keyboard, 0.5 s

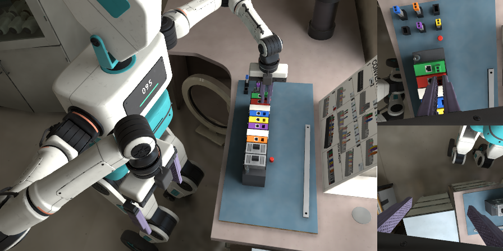R -147 726 352, 0 100 0, 48 0 88, 128. L 179 1012 896, 0 100 0, 98 0 -19, 11. Base. Camera 1138, -9 78 62, 99 11 0

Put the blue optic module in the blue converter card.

L> a1 r5 w1 z13
